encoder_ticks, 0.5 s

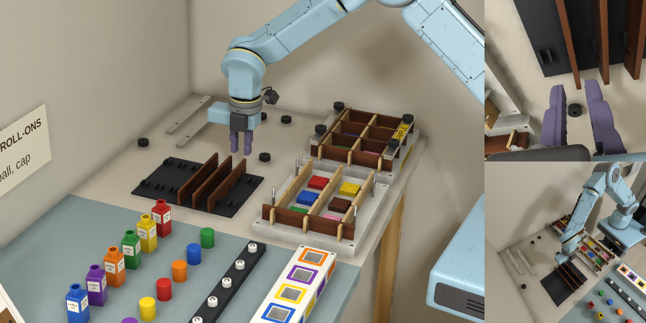R joints 6 46 24 87 -38 60 -87, 630 93 76, 0 0 -100, 99 12 0, 18. Torso joints 455. Camera -123 1366 855, 45 -75 -48, -86 -52 1
2113,2573,2326,3042,1611,2734,1057,18,455

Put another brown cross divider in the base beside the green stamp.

2111,2584,2322,3042,1609,2719,1059,18,455
